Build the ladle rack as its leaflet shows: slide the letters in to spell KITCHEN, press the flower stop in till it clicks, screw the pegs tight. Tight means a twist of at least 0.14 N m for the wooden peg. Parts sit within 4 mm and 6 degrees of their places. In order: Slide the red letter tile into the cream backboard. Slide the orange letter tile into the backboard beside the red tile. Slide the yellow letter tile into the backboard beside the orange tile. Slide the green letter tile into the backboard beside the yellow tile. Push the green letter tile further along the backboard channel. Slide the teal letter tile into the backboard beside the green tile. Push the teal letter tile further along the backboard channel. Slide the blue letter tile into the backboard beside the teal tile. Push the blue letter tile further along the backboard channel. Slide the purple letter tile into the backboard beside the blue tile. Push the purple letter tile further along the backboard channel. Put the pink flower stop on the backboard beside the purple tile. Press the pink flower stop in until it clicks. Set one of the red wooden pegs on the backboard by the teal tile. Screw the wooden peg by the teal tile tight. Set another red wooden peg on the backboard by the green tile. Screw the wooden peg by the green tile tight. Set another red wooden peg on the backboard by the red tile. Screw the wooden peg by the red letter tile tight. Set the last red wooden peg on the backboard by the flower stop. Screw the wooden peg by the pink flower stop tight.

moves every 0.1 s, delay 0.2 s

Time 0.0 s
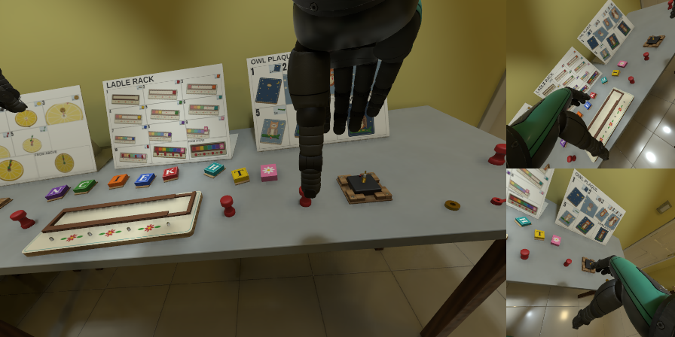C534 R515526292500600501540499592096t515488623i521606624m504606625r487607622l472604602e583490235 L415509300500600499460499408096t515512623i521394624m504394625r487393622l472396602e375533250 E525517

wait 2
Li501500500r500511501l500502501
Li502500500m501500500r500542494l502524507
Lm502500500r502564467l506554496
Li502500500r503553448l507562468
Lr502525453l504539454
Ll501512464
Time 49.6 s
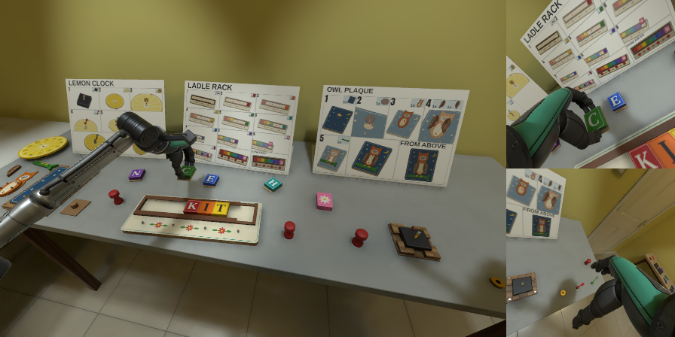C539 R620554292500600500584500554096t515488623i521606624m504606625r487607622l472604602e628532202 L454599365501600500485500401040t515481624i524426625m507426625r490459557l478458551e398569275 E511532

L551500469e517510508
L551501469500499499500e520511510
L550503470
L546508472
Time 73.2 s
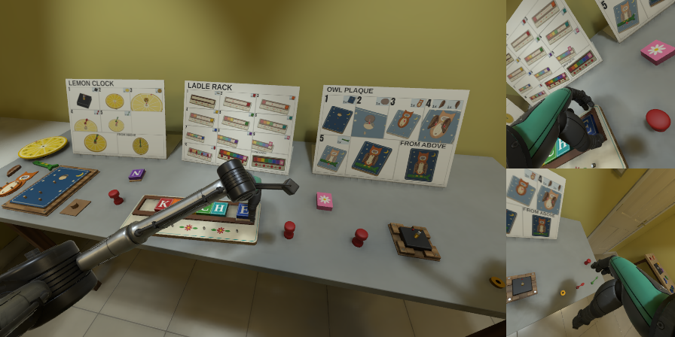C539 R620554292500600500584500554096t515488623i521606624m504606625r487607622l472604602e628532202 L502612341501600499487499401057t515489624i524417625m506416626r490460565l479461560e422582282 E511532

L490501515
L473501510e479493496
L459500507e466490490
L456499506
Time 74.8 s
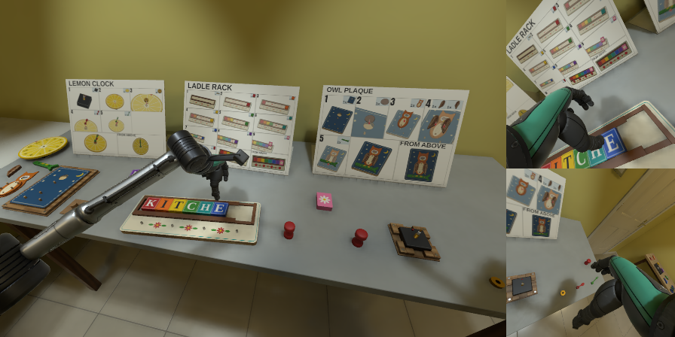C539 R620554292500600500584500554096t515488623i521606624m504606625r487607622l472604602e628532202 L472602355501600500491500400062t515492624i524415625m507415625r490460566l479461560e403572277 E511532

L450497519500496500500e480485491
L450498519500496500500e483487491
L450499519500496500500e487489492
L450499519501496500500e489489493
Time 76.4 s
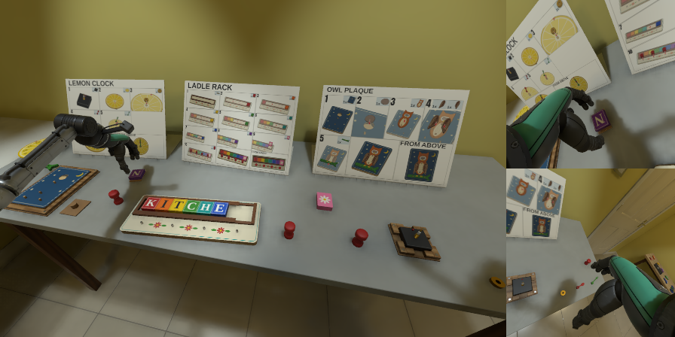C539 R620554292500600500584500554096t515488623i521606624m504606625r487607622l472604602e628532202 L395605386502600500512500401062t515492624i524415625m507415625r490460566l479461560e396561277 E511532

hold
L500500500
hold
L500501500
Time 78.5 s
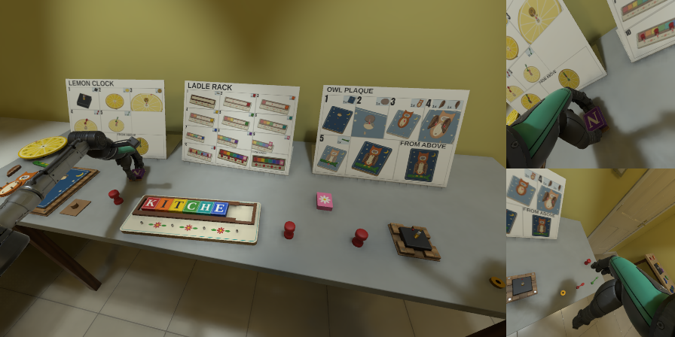C539 R620554292500600500584500554096t515488623i521606624m504606625r487607622l472604602e628532202 L395614389500600499506499400040t515481624i524426625m507426625r490460561l479461555e400563281 E511532

L532474484500537499500e492493496
L538481482500539499500r500499498l500499498e495495498
L541489480500540499500
L542493480500540499500
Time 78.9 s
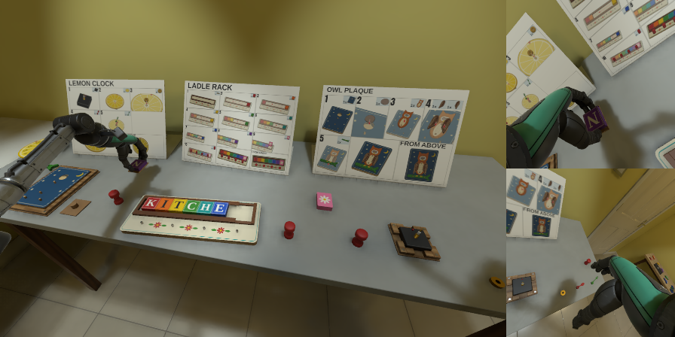C539 R620554292500600500584500554096t515488623i521606624m504606625r487607622l472604602e628532202 L405603384500600500465499406040t515480624i524426625m507426625r490459558l479461553e397560279 E511532

L542495480500540499500r499499499l500499499
L543497479499540499500
L543499479499540499500
L543500479499539499500
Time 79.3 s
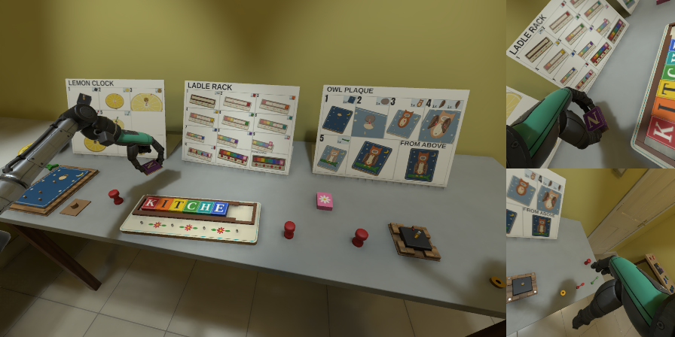C539 R620554292500600500584500554096t515488623i521606624m504606625r487607622l472604602e628532202 L422600376499600500420500439040t515480624i524426625m507426625r490458556l478459551e400561281 E511532

L543500480499539499500
L543500480499540499500
L543500479500540499500
L543500479500540499500
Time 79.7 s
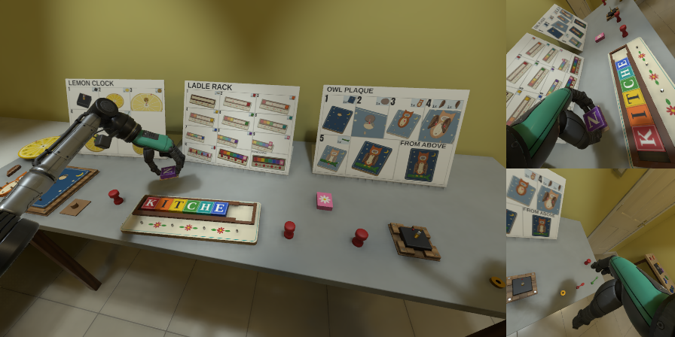C539 R620554292500600500584500554096t515488623i521606624m504606625r487607622l472604602e628532202 L439600367500600500400500490040t515480624i524426625m507426625r490458556l478459551e408562287 E511532

L544500479499540499500
L544500480499539499500
L543500480500539499500e529492515
L543500479500539500500e526486515
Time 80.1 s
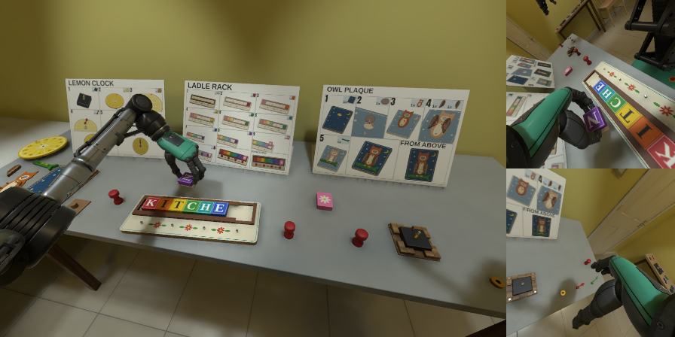C539 R620554292500600500584500554096t515488623i521606624m504606625r487607622l472604602e628532202 L456600359501600500411501545040t515480624i524426625m507426625r490458556l478459551e419561294 E511532

L543499479500539500500e526482515
L543500479500539500500e528483514
L542501480500539499500e530482512
L541503480500538499500e533483511
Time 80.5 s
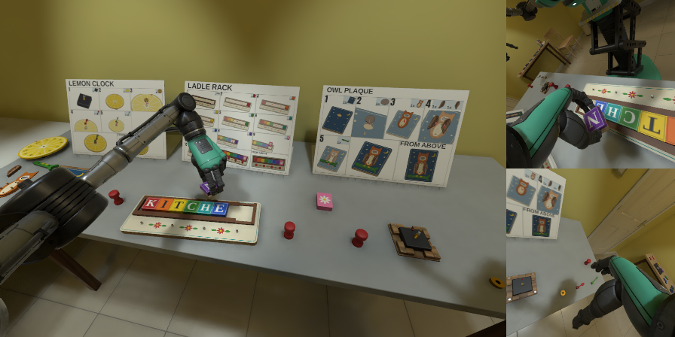C539 R620554292500600500584500554096t515488623i521606624m504606625r487607622l472604602e628532202 L473600350501600500448500586040t515480624i524426625m507426625r490458556l478459551e430555300 E511532

L537507482501536499500e532483509
L532511485501531500500e530485506
L521515490500520500500e523491503
L512517494500510500500e514499501
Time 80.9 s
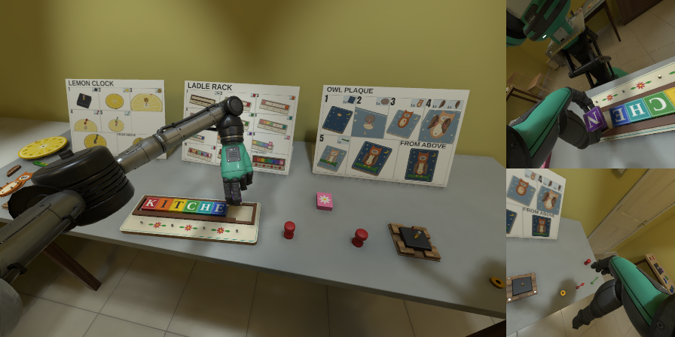C539 R620554292500600500584500554096t515488623i521606624m504606625r487607622l472604602e628532202 L489602342501600500499500600040t515480624i524426625m507426625r490458556l478459551e442549303 E511532

L504512497t502489498m499505499r500499499l500499500
L501505499
hold
hold
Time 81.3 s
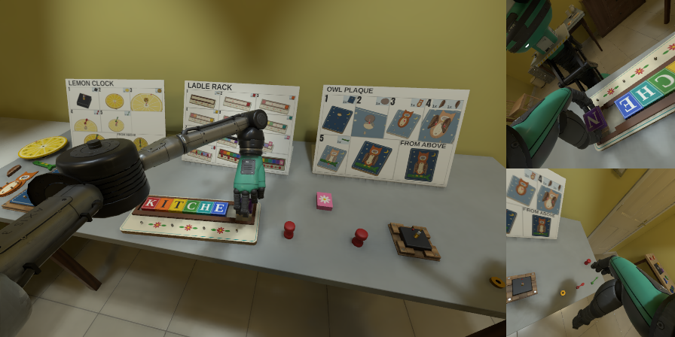C539 R620554292500600500584500554096t515488623i521606624m504606625r487607622l472604602e628532202 L494608340501600500513500599040t515480624i524426625m506426625r490458556l478458551e446548303 E511532

L499506502499501497500
L498511503499502495500
L498512503
L499509501
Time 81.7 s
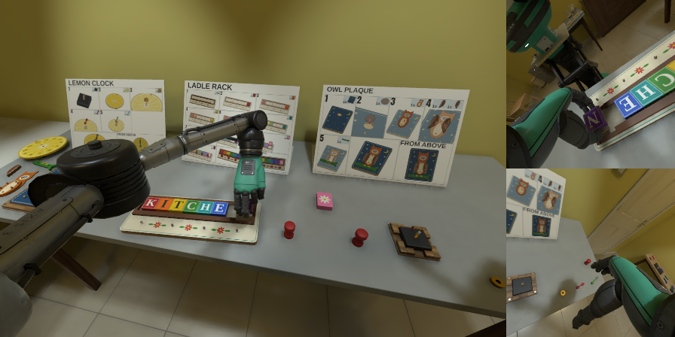C539 R620554292500600500584500554096t515488623i521606624m504606625r487607622l472604602e628532202 L493609340504600499514500599040t516480624i524426625m506426625r490457556l478458551e446550303 E511532

L498505500
L497502500
L496500500t500490499
L497501500501500501500
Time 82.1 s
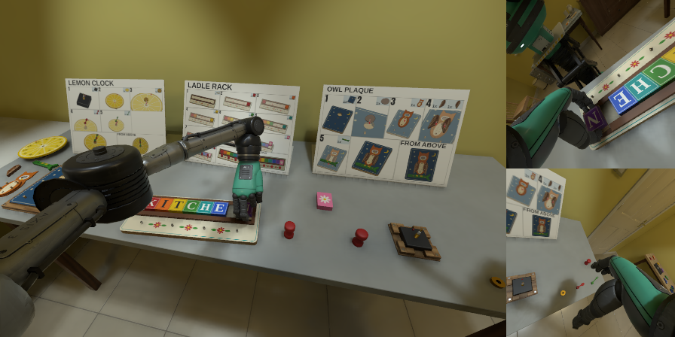C539 R620554292500600500584500554096t515488623i521606624m504606625r487607622l472604602e628532202 L493613341505600499515500599040t516480624i524425625m506426625r490457556l478458551e446551303 E511532

L499502499503500503500
L500503498505500505500
L500502497504500504500
L500501497
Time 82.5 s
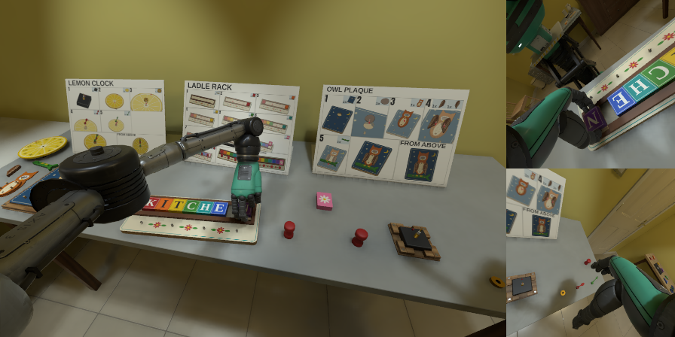C539 R620554292500600500584500554096t515488623i521606624m504606625r487607622l472604602e628532202 L492613341503600502515497599040t515480624i524426625m506426625r490457556l478458551e445551303 E511532

L500501496
L500501496499500500500
L501501498497500500500
L501501501495500501500t501488498i500504500
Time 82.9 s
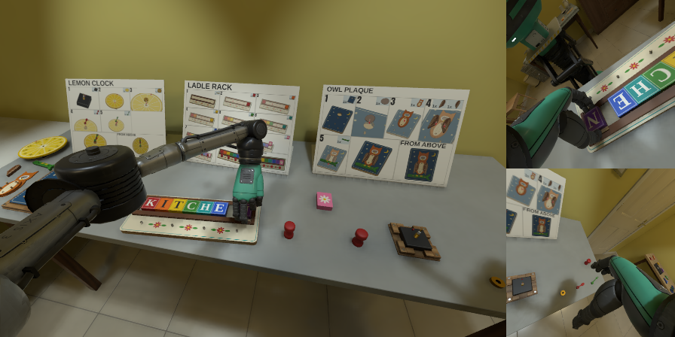C539 R620554292500600500584500554096t515488623i521606624m504606625r487607622l472604602e628532202 L492614340500600505515495599040t515481625i524426625m506426625r490457556l478458551e444551303 E511532

L501501501
hold
hold
hold
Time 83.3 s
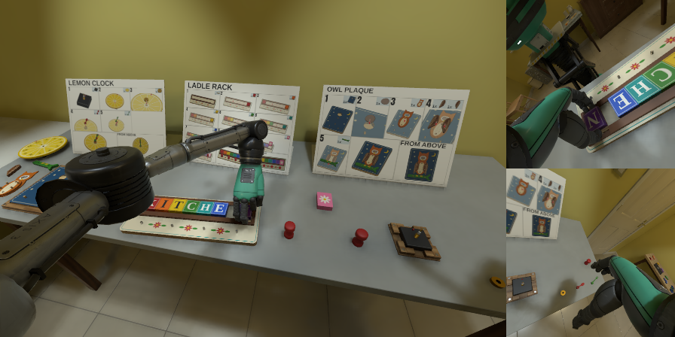C539 R620554292500600500584500554096t515488623i521606624m504606625r487607622l472604602e628532202 L493614340499600500515500599040t516481625i524426625m506426625r490457556l478458551e448551303 E511532

Lt500494499i500502499m500502499
Lt501500500i500499500m500501500
Lt500501500m500499500
Lt500502500i500498500m500498500
Lt500502500i500498500m500497500
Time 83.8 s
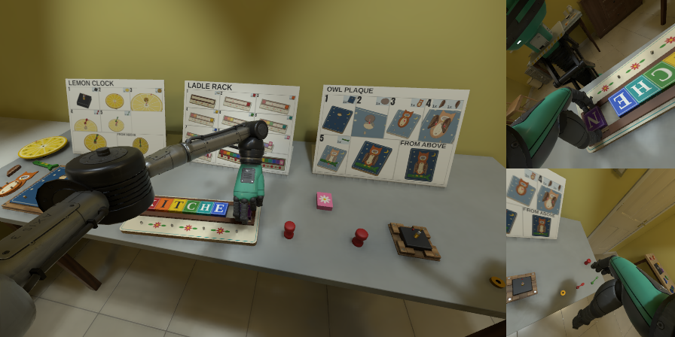C539 R620554292500600500584500554096t515488623i521606624m504606625r487607622l472604602e628532202 L493614340499600500515500599043t516482624i524424625m506425625r490457556l478458551e448551303 E511532

Lt500503500i500497500m500497500
Lt500506500i500495500m500495500r500501504l501502502
Lt499506500i500496500m500495500l500501503
Lt499506500m500495500r500502507l501502506
Lr500501504l500501504
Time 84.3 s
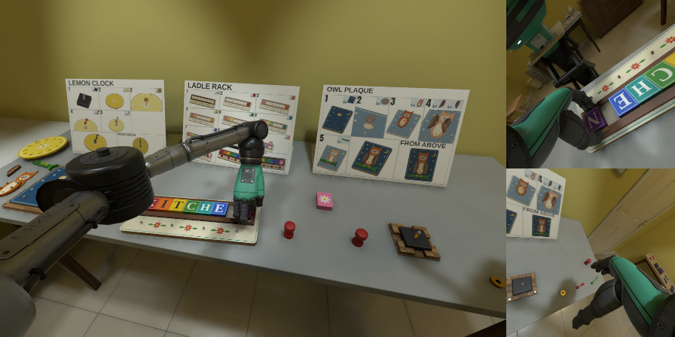C539 R620554292500600500584500554096t515488623i521606624m504606625r487607622l472604602e628532202 L493614340499600500515500599051t516486624i524420625m506420625r490458558l478459553e448551303 E511532

L503499500499500500500t500504500i499497500m500495500
L510495499499499500500t500501500r500500502l500500502
L517493497m500498500r500501503
L523495494500499501500t500499500m500501500r500500502
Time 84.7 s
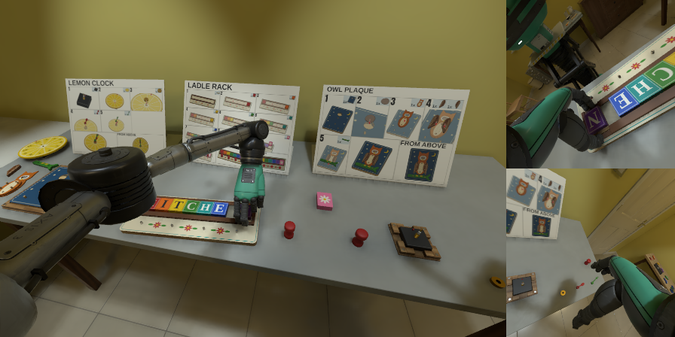C539 R620554292500600500584500554096t515488623i521606624m504606625r487607622l472604602e628532202 L494613339499600499514501599059t515491624i523417625m506415625r490459563l478460557e450551303 E511532

L519498489m500502500r500500502l501500501
L510499481i500501500l501500501
L499500479e475501501
L491500484
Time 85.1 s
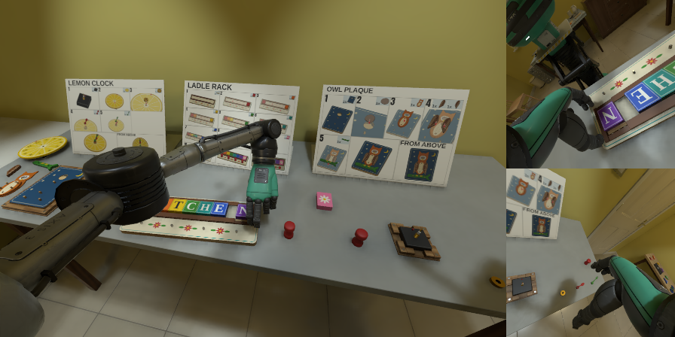C539 R620554292500600500584500554096t515488623i521606624m504606625r487607622l472604602e628532202 L501612335498600499513501599058t515490624i523417625m506416625r490460565l479460559e451552303 E511532

L483500492
L473500499
L469500503
L473499504e479496498
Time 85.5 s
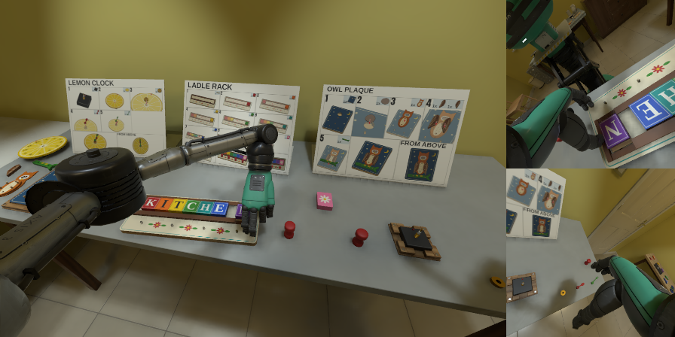C539 R620554292500600500584500554096t515488623i521606624m504606625r487607622l472604602e628532202 L495612331498600499513501599058t515490624i523417625m506417625r490460566l479460559e441552303 E511532

L483499502500500500500e487494499
Le495495500
L499500500
hold
